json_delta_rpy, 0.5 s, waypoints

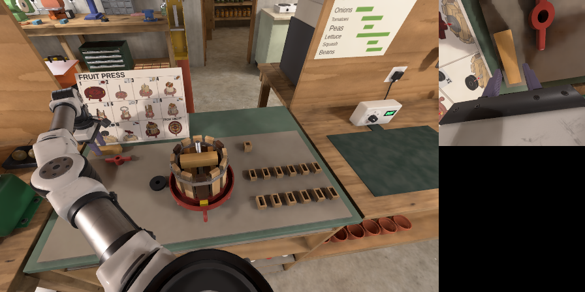R 828 398 926, 0 0 -100, -100 -3 0, 45. Base. Camera 250 -11 1469, 69 -10 -72, -14 -99 0

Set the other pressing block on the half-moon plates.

{"arm": {"position": {"x": -0.1, "y": 0.2, "z": -2.7}, "rotation": {"roll": 0.0, "pitch": -0.1, "yaw": 0.0}, "grip": 0.15}, "base": {"forward": 0.1, "left": 0.0, "turn_left": 0.0}}
